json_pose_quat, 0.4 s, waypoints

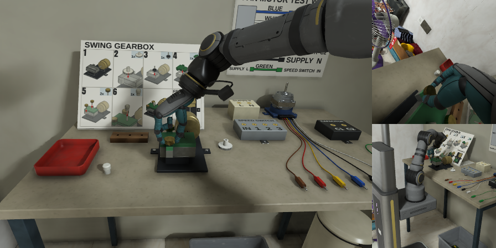R 394 319 939, 1 -1 -100, -21 98 -1, 10, tips 14 24 105, 12 55 105, 6 38 53. Base. Camera -33 319 1179, 90 -8 -42, -7 -100 4
{"arm": {"position": [0.394, 0.319, 0.939], "rotation": [0.003, -0.107, 0.994, -0.005], "gripper": 0.010, "thumb": [0.014, 0.024, 0.105], "index": [0.012, 0.055, 0.105], "middle": [0.006, 0.038, 0.053]}, "base": [0.000, 0.000, 0.000]}

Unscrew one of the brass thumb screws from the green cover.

{"arm": {"position": [0.395, 0.318, 0.940], "rotation": [0.000, -0.451, 0.892, 0.001], "gripper": 0.000, "thumb": [0.013, 0.036, 0.101], "index": [0.015, 0.041, 0.101]}}
